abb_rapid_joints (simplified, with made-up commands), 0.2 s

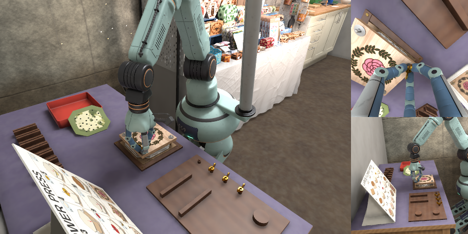R joints -22 11 112 -6 47 14, 386 154 66, 0 0 -100, 98 19 0, 9, tips 0 -14 147, 11 4 146, -10 7 147. Torso joints 149. Base. Camera 690 650 560, -56 -62 -54, -75 66 1
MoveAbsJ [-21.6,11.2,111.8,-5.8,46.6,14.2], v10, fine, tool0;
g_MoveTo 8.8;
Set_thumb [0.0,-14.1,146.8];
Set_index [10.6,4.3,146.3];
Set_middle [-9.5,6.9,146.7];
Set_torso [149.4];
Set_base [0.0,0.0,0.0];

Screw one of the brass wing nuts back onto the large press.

MoveAbsJ [-21.5,11.2,112.0,-5.7,46.4,42.0], v10, fine, tool0;
g_MoveTo 0.0;
Set_thumb [0.0,-1.5,140.9];
Set_index [2.9,-2.3,141.5];
Set_middle [-3.4,-2.9,141.6];
Set_base [0.0,-0.1,0.0];
